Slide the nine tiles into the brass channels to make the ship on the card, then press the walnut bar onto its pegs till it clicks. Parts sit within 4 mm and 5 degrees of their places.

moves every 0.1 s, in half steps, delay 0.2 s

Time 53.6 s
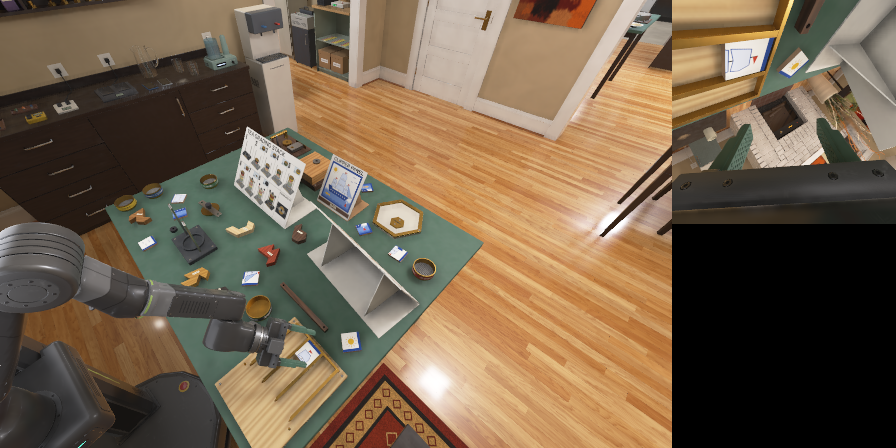C547 R481698317587549504519459589074e389584305

R506498508448456495500
R506498508448456495500
R506498508448454493500
R504498507449454491500
R505498505449456491500
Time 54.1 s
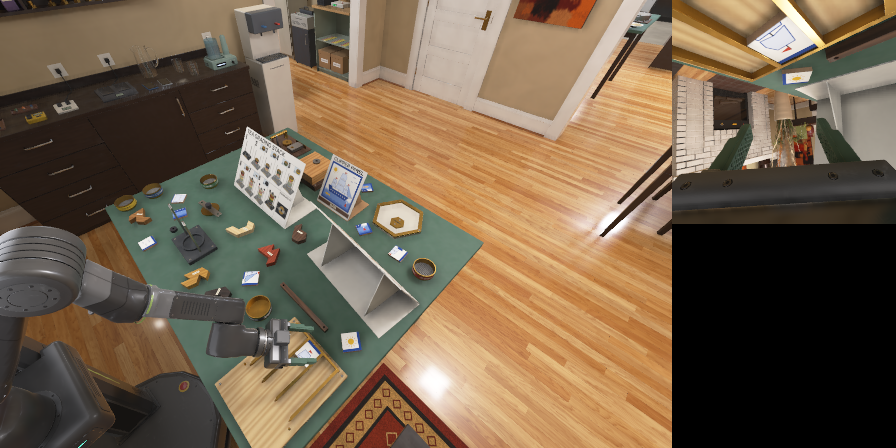C547 R483698320584551517476508597074e390584304

R505498505447456491500
R506498508447454489500
R504500507450454487500
R505502505450456487500
R505500505450456487500
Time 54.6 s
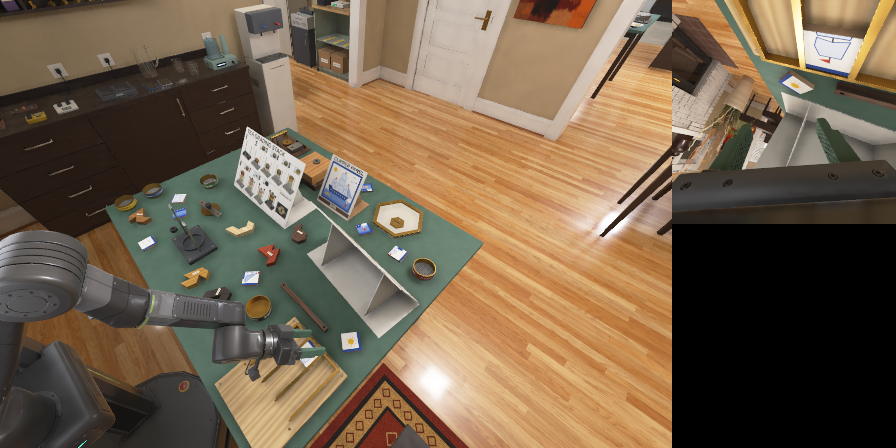C547 R485698322580555526443553563074e391585302

R505500505450454487500
R505500505450454487500
R505500505450454485500
R505500505451454483500
R505502505451454483500
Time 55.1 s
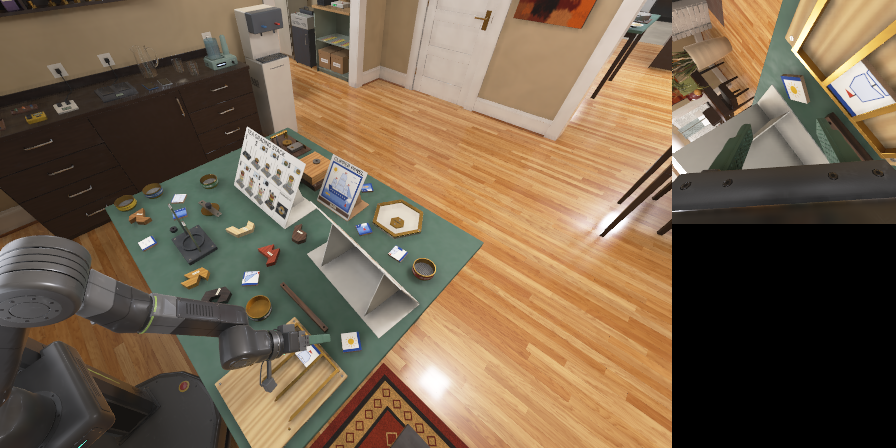C547 R487699323573560532436577502074e393586301

R507502506450456485500
R511504507452458488500
R514506510455462491500
R520508511468476496500
R525508515481492503500
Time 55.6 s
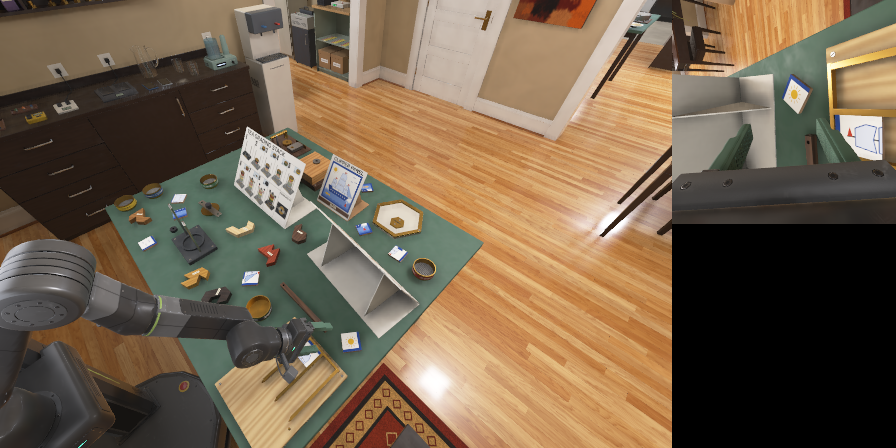C547 R490700325567567531456571444074e394588301

R527510515488500507500
R527512517488502507500
R527512515480494505500
R524512510469484500500
R519508507460470494500
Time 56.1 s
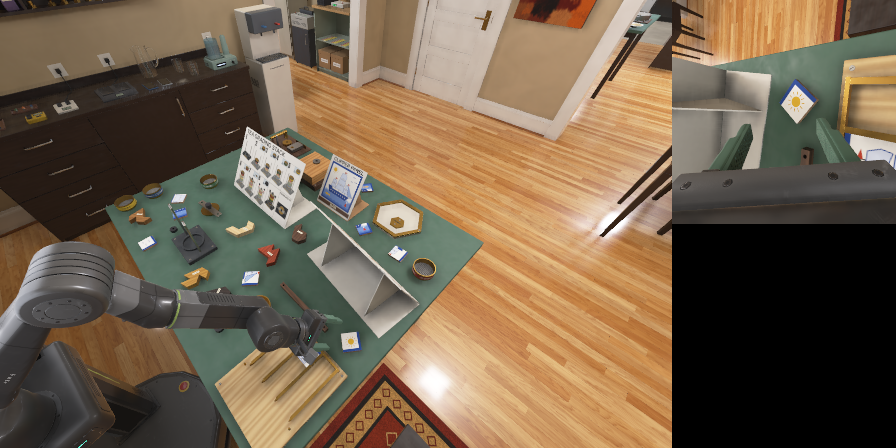C547 R498704330562575523456557431074e398594305

R511506505453458490500
R509502504452452488500
R508504502449452489500
R506504501449454489500
R506500501453456490500
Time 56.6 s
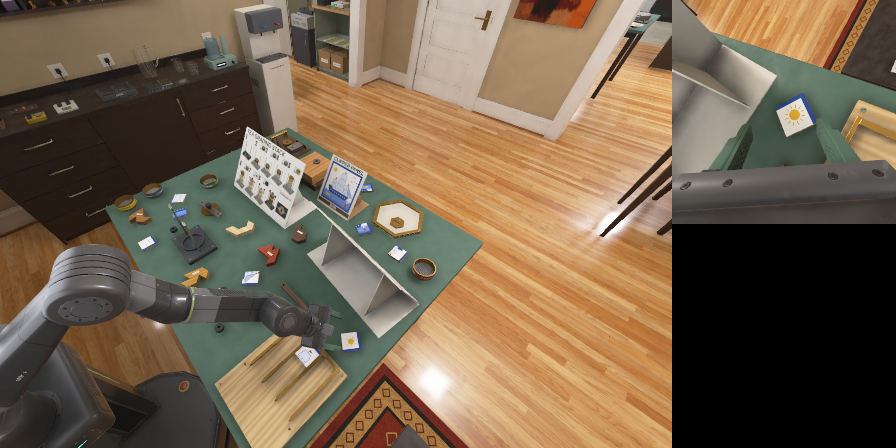C547 R502706331561578512492522403074e400599307

R504498501473472493500
R500498500
R497500497500500500500
R498498500500500500500
hold
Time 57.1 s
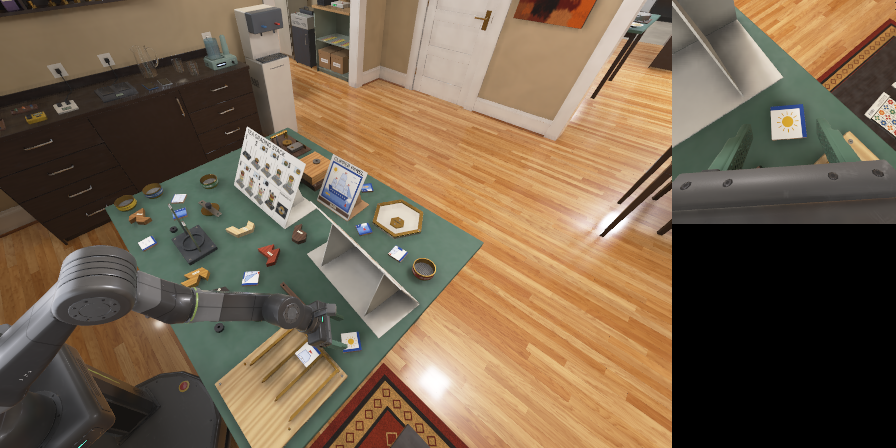C547 R503707331562578508513500401074e400600308

hold
hold
hold
R496498499
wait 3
R515526498
R533554498
R535562499
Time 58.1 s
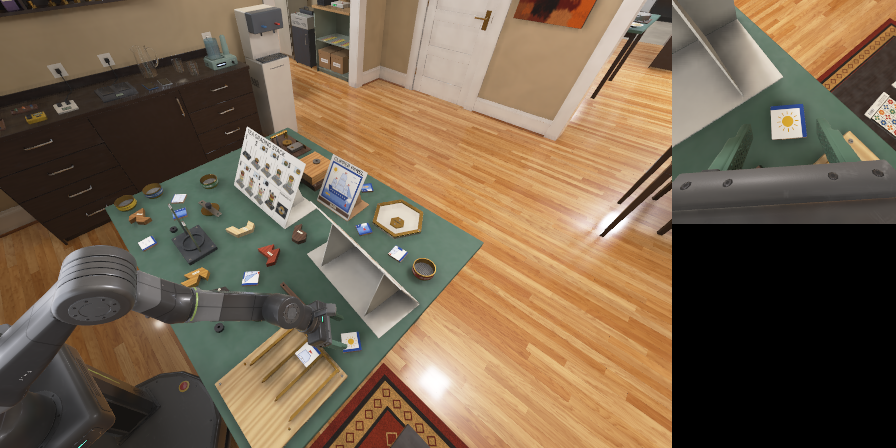C547 R503707332563578508513500401074e401602308

R525550500
R513542499
R508538500
R504522499
hold
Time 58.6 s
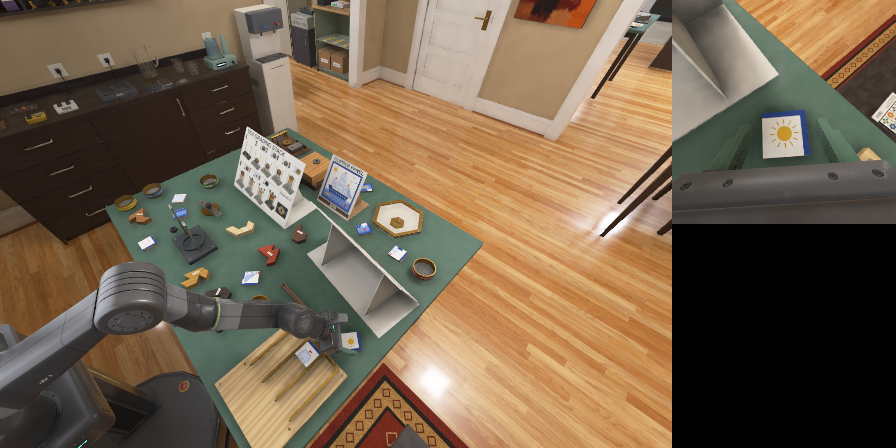C547 R510722331562578508513500401074e408617310

hold
hold
R498498500500500500476
hold
hold
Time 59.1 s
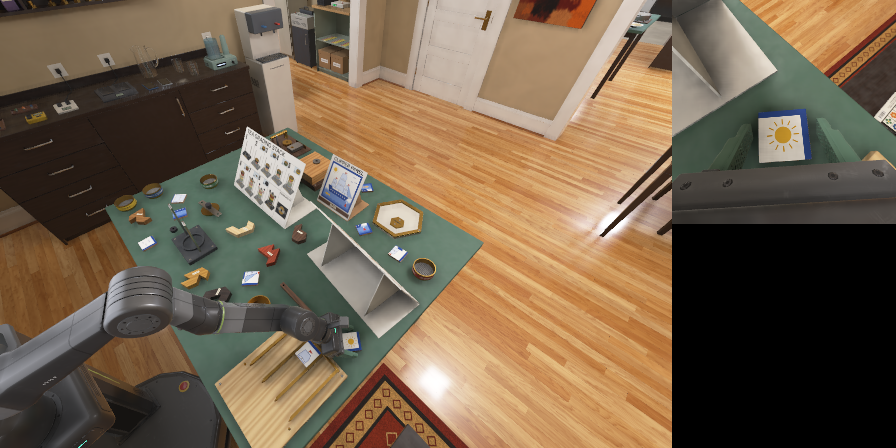C547 R511724331562578508513500401074e408618310

hold
hold
R496496499
R496490499500500498492
R496462499
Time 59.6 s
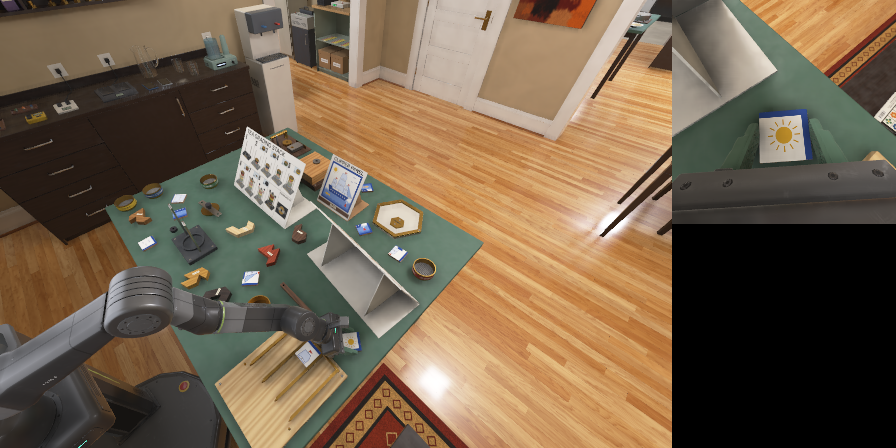C547 R511724331562578508513500401057e408618310

R495432497499496496500
R480422491494482492500
R466432481490470491500
R454454476500472494500
R447472474513480497500
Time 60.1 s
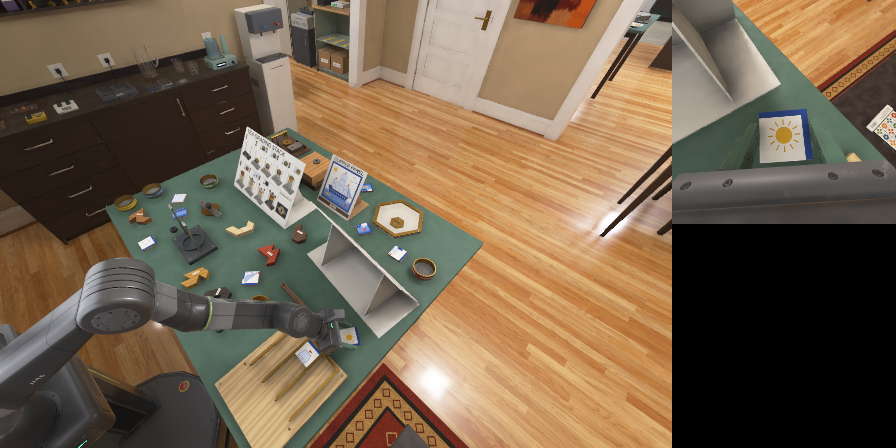C547 R507708329565575515528495404057e403604305

R443482473519486499500
R443484473519484499500
R443486473509474496500
R443488473500460494500
R443490473494450490500
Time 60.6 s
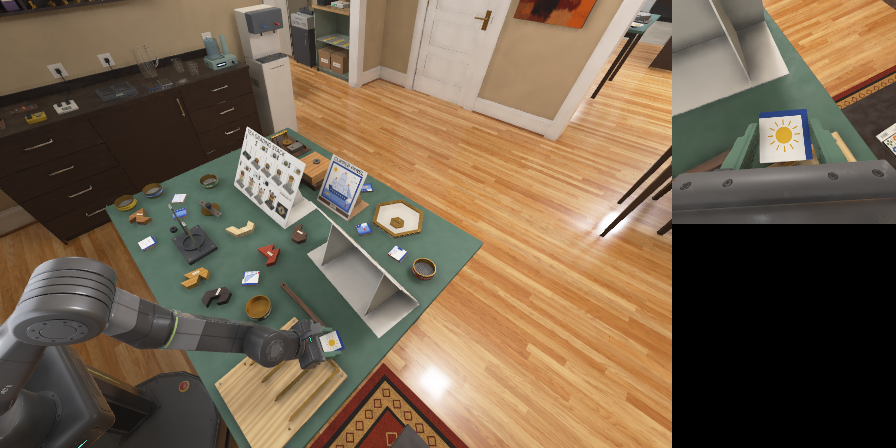C547 R494704322563570534543505410057e400592295

R441492473492444490500
R438494474492442492500
R436494474494440492500
R437496472496438493500
R436498469498438493500
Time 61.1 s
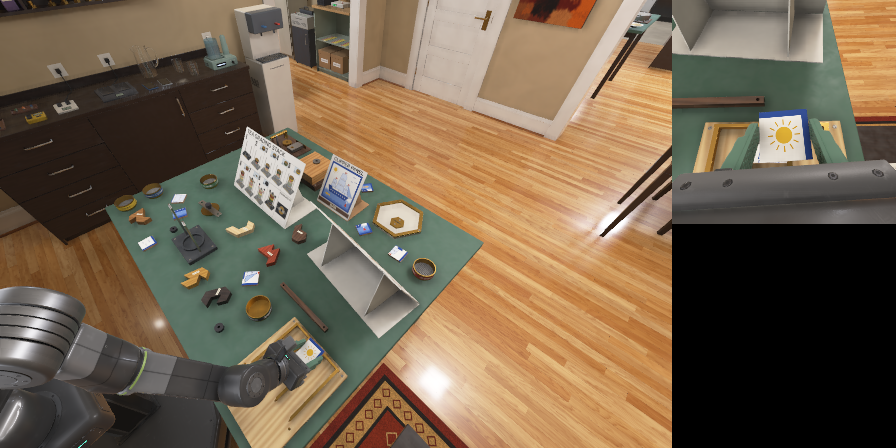C547 R478701316545569557581495442057e399587278

R436500469498438493500
R436500469495438495500
R436502467493436496500
R435502465492434498500
R433504463492432500500
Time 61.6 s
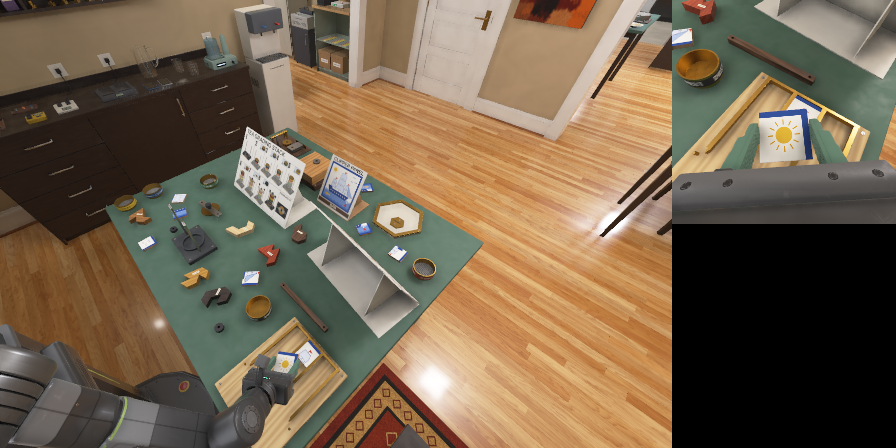C547 R461701308512569571599488496057e400587263

R436504461489432503500
R438506460484432504500
R440506460482434506500
R451506465484446508500
R464504472488460507500
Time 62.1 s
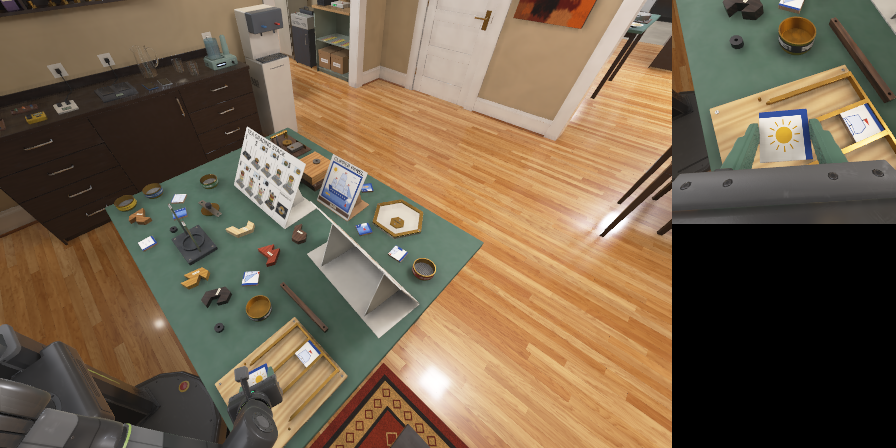C547 R444702298469576557583493555057e401589258

R479502484493476504500
hold
hold
hold
hold
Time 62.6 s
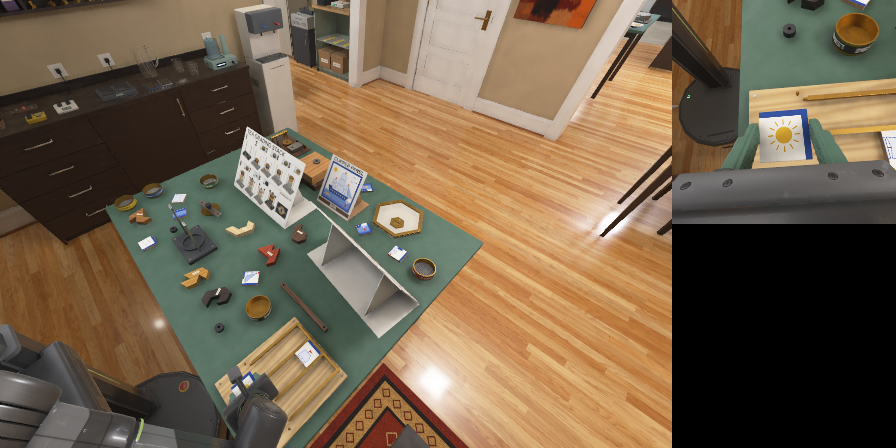C547 R439703295456578545571500570057e402591259

hold
R482526516
R468556529
R467564531
R473556524
R482546514
R490536508500502500510
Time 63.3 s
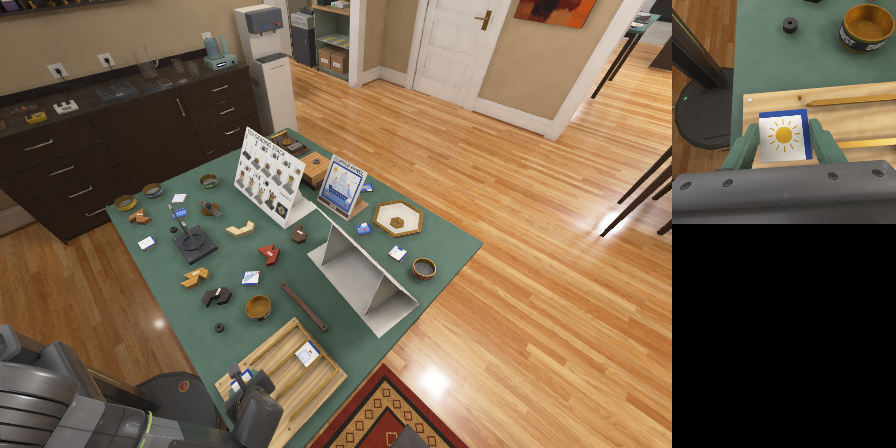C547 R433716301456578545571500570057e406596263

R495518503500502500509
hold
hold
R498496500
R498482500
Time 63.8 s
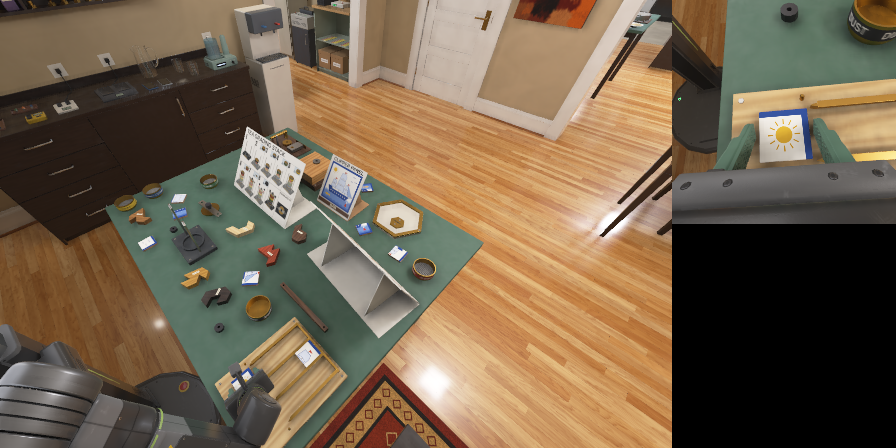C547 R432721302456577545572500570066e408599263

R497466497
R488466491
R478478480500500500460
R469488469500500500460
R462494464500500500460
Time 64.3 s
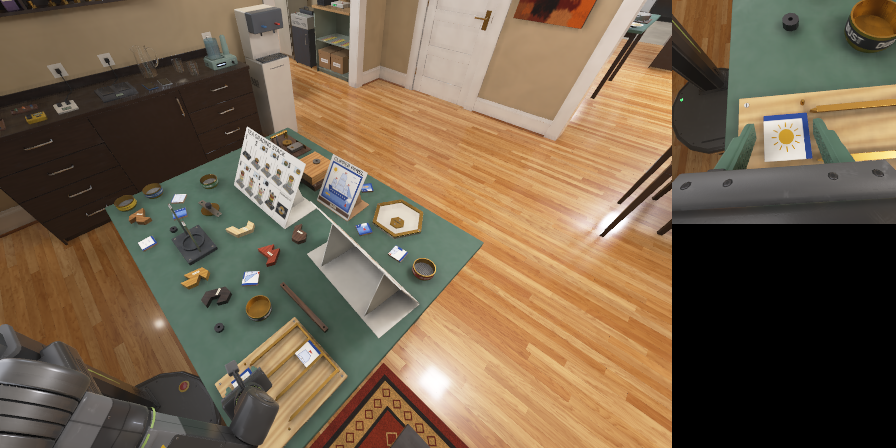C547 R431715301456578545572500570066e405594262

R463500466500500500464
R470508472
R483506485
hold
hold
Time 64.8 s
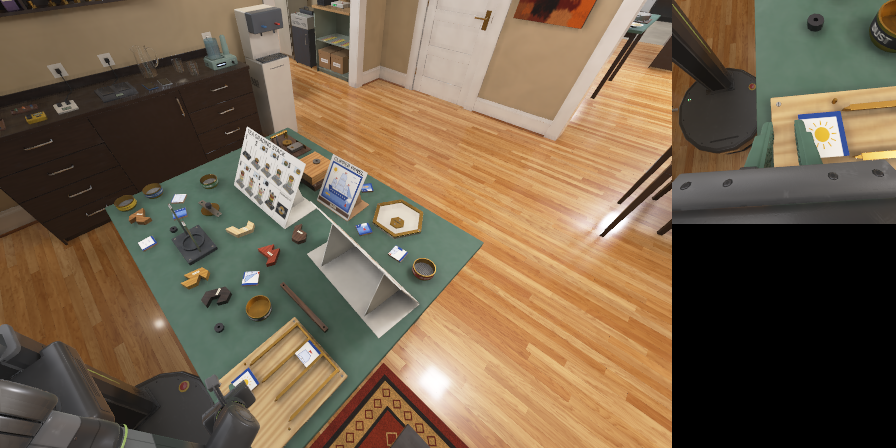C547 R423715292456577545572500569024e402591257

R498498500498500500492
hold
R498502500
R498516500
R498528500
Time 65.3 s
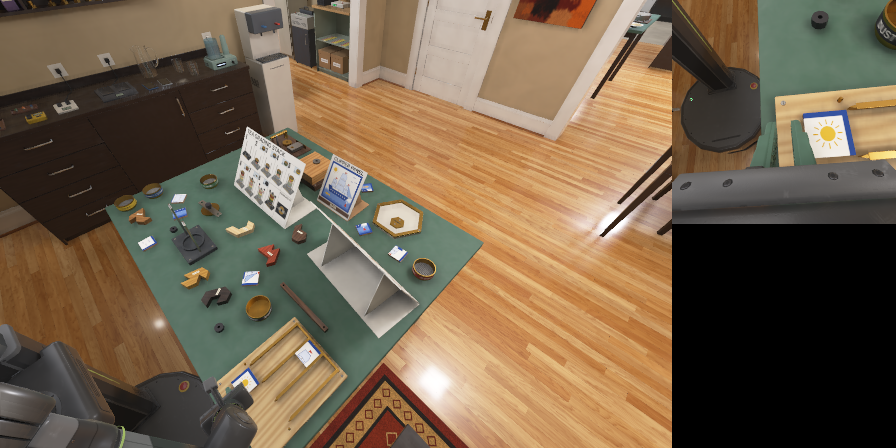C547 R423716292456578545572501569016e402591257

R498520500
hold
hold
R508498510
R517498521
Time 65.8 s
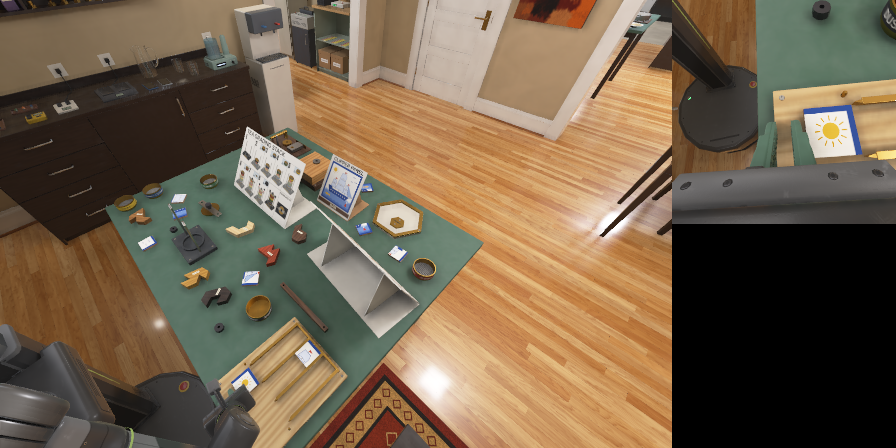C547 R423720292456578545572501570016e404594257

R522500526
R522500526502498499500
R526498529
R529498532
R532498535
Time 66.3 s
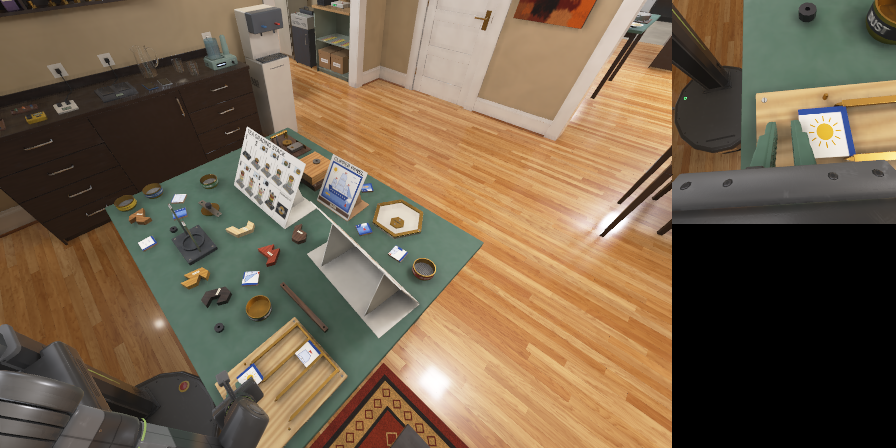C547 R428720298456578545571500570016e407597261

R532498535
R531498534
R531498534
R531498534
R532498535
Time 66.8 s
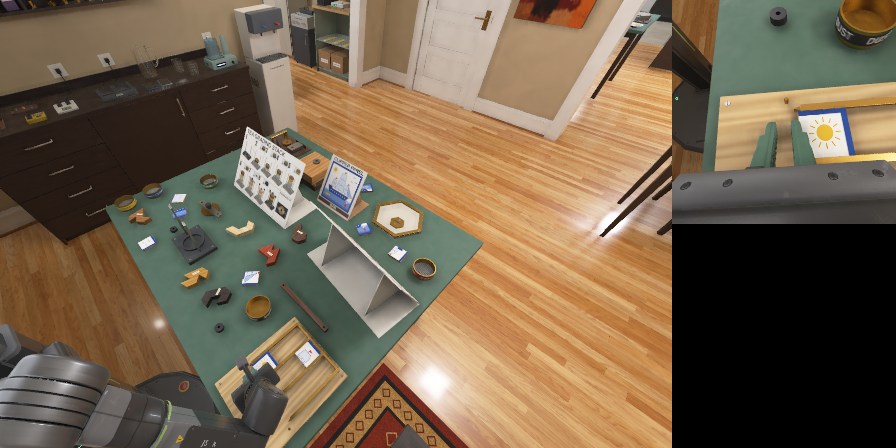C547 R438720307456578545571500570016e410602268

R533498533
R531498534
R531498534
R531498534
R531500533
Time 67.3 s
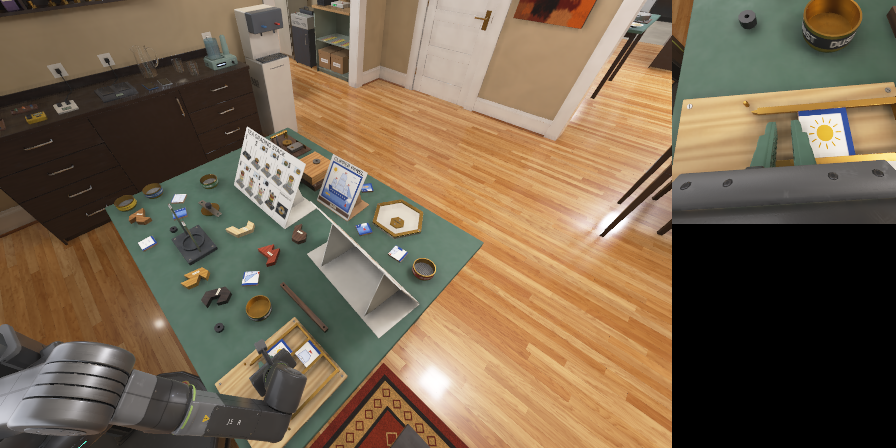C547 R447720317456578545571500570016e413608273

R529498532
R524498527
R516498518
R506500508
hold
